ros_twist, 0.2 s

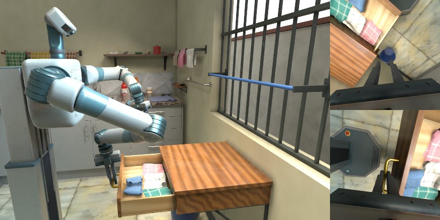R 261 2 739, 14 -1 -99, 99 1 14, 12. L 472 290 951, 27 0 -96, -68 70 -19, 34. Base. Camera 378 -1049 1372, 15 96 -23, 99 -16 -1

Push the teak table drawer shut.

right_twist: {linear: {x: 0.086, y: 0.000, z: 0.001}, angular: {x: 0.00, y: 0.00, z: 0.00}}
right_gripper: {position: 0.000}
left_twist: {linear: {x: -0.002, y: 0.000, z: 0.001}, angular: {x: 0.00, y: 0.00, z: 0.00}}
left_gripper: {position: 0.034}
cmd_vel: {linear: {x: -0.002, y: 0.000}, angular: {z: 0.00}}
